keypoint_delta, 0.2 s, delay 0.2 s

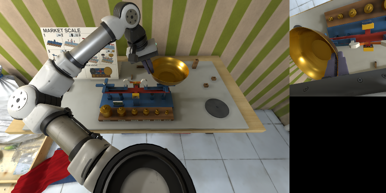R 25 350 417, 35 94 1, -94 35 -2, 5. Base. Head 0 52. Camera 585, 0 79 61, 100 0 0

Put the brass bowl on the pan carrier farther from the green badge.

R499510500498501499507498500 E500500
